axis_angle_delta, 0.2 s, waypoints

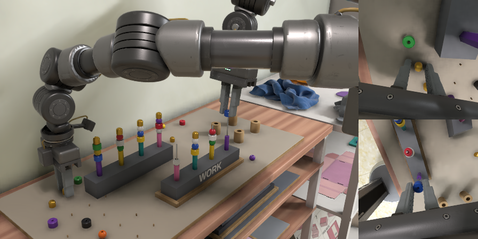R 420 144 165, 1 14 -99, 99 -10 0, 18. L 622 507 27, -1 0 -100, -98 18 0, 28. Base. Camera -70 906 521, 60 -70 -39, -76 -65 0

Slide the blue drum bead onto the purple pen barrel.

right position: 0.0 -0.1 -0.7; gripper: 1.3
left position: -0.1 0.0 -0.2
base: 0.0 0.0 0.0
